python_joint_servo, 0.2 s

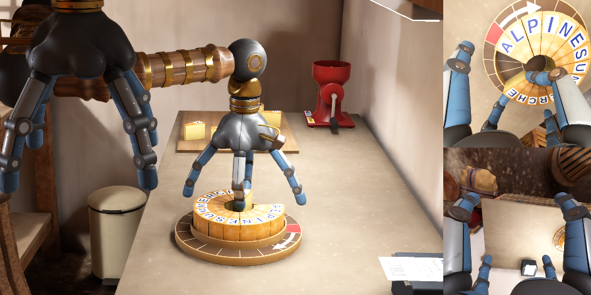R joints 38 107 -84 83 106 -98 -43, 757 -201 310, 0 0 -100, 0 100 0, 195, tips 0 -110 179, 109 0 179, 0 109 179, -109 0 179. L joints -48 82 91 114 -82 -92 54, 622 300 65, 1 0 -100, 50 -87 0, 55, tips 0 38 178, 119 0 176, 0 -37 179, -116 0 177. Torso joints 271. Base. Camera 1370 -680 573, -60 73 -31, 77 64 1
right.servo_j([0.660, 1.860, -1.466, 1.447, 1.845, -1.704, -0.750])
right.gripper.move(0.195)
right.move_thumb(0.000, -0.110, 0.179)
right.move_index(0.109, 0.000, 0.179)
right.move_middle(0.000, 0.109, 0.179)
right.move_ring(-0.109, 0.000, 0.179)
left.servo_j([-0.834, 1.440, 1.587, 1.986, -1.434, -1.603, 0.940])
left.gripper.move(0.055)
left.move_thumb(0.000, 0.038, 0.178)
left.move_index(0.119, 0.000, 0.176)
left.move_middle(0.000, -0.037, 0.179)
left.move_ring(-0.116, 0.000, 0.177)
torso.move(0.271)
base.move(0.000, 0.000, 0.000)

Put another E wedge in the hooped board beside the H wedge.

left.gripper.move(0.056)
left.move_thumb(0.000, 0.039, 0.178)
left.move_index(0.120, 0.000, 0.176)
left.move_middle(0.000, -0.038, 0.179)
